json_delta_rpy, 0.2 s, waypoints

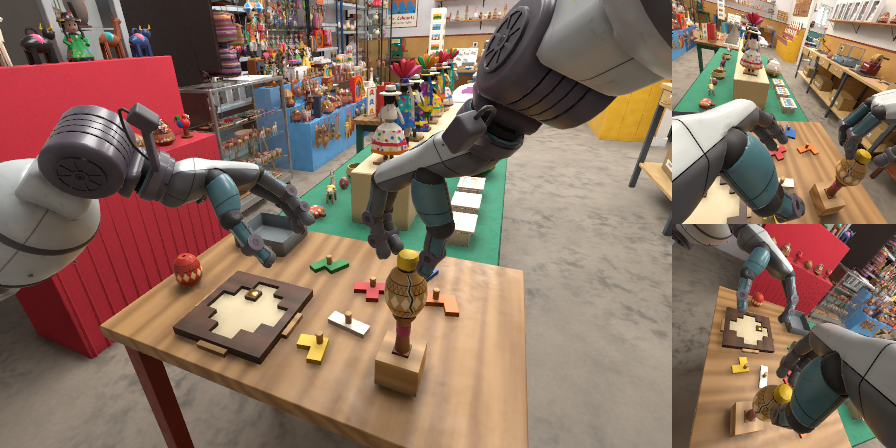R 652 -231 225, 0 0 -100, 42 91 0, 39, tips 22 28 153, 34 88 154, 9 88 155. L 625 -55 222, 9 -70 -71, -99 -12 0, 82, tips 21 -7 153, 33 -109 155, 9 -109 154. Base. Camera 275 -347 470, 77 45 -46, 48 -87 -4

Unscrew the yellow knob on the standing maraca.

{"right": {"position": {"x": 1.4, "y": -1.4, "z": 0.0}, "rotation": {"roll": 0.4, "pitch": -0.4, "yaw": -0.1}, "thumb": {"thumb_x": -0.1, "thumb_y": 0.1, "thumb_z": 0.0}}, "left": {"position": {"x": 0.8, "y": -0.8, "z": -0.6}, "rotation": {"roll": 0.1, "pitch": 0.0, "yaw": 0.0}, "thumb": {"thumb_x": 0.2, "thumb_y": 0.2, "thumb_z": 0.0}, "index": {"index_x": 0.0, "index_y": -0.2, "index_z": 0.0}, "middle": {"middle_x": 0.0, "middle_y": -0.2, "middle_z": 0.3}}, "base": {"forward": -0.1, "left": 0.0, "turn_left": 0.0}}
